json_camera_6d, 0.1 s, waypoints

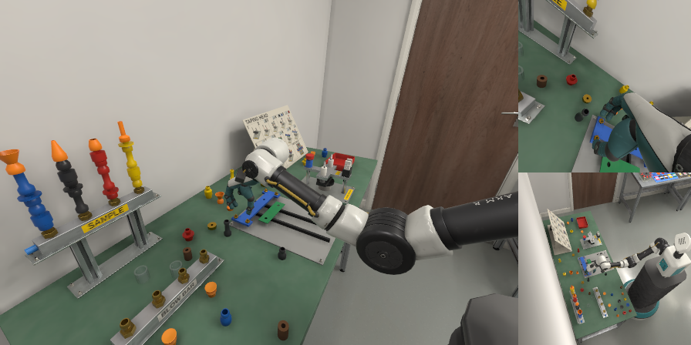R -56 109 720, 2 90 43, -80 -25 55, 46, tips 15 16 124, 24 77 125, 6 77 125, -10 40 66, -22 39 60. Base. Camera 510, -1 -90 -44
{"arm": {"position": [-0.056, 0.109, 0.720], "rotation": [-0.604, 0.353, -0.714, -0.797, -0.248, 0.551], "gripper": 0.046, "thumb": [0.015, 0.016, 0.124], "index": [0.024, 0.077, 0.125], "middle": [0.006, 0.077, 0.125], "ring": [-0.010, 0.040, 0.066], "little": [-0.022, 0.039, 0.060]}, "base": [0.000, 0.000, 0.000]}

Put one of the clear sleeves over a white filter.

{"arm": {"position": [-0.087, 0.121, 0.708], "rotation": [-0.606, 0.353, -0.713, -0.796, -0.249, 0.552], "gripper": 0.047, "thumb": [0.015, 0.016, 0.124], "index": [0.024, 0.077, 0.125], "middle": [0.006, 0.078, 0.125], "ring": [-0.010, 0.040, 0.065], "little": [-0.021, 0.039, 0.060]}, "base": [0.000, 0.000, -0.001]}
